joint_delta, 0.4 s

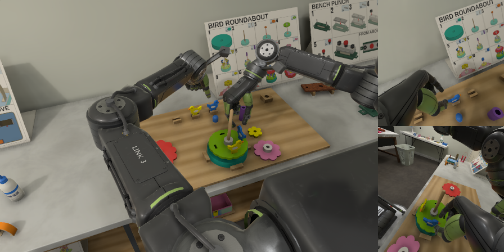R joints 74 27 -69 76 110 -81 -34, 470 -49 109, -35 2 -94, 8 100 -1, 10, tips 15 30 124, 15 65 125, 6 43 71, -10 41 65, -22 40 58. L joints 89 18 -93 71 66 -50 70, 646 -9 119, 0 -36 -93, -100 0 0, 10, tips 15 -29 124, 15 -64 126, 6 -43 74, -10 -40 66, -21 -39 59. Torso joints 368. Base. Camera -38 265 641, 70 -21 -68, -32 -95 -4

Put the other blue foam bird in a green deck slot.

R517522513498476545600499t500500501i500499500m500500503r500500501l500500501 L482500496499481514509501t500500500i500499500m500500500r500500500l500500500 B500500500
